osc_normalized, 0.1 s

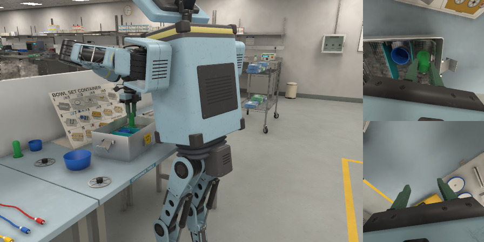R 423 -216 152, 0 0 -100, 99 -16 0, 69. L 343 75 138, 0 0 -100, 14 -99 0, 27. Base. Camera -787 877 510, 66 -69 -28, -72 -69 1

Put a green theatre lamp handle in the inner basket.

[0.000, 0.000, 0.000, 0.000, 0.000, 0.000, -0.25, 0.000, 0.000, -0.045, 0.000, 0.000, 0.000, 1.00, 0.000, 0.000, 0.000]
